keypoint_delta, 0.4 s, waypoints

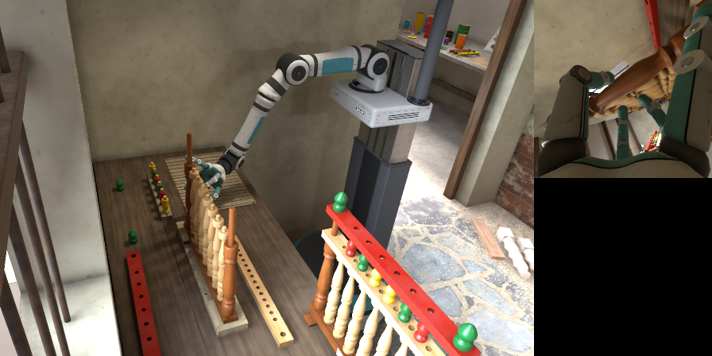R -185 836 1252, -46 4 -89, 89 -3 -46, 52, tips 0 -34 146, 111 -36 131, 20 28 147, -20 28 146, -112 -37 129. Base. Camera 1004, 4 52 85, 100 -7 0

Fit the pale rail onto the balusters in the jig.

R500477563496497501504497497t500499500i502499498m500500500r500500500l500500500 B500501500
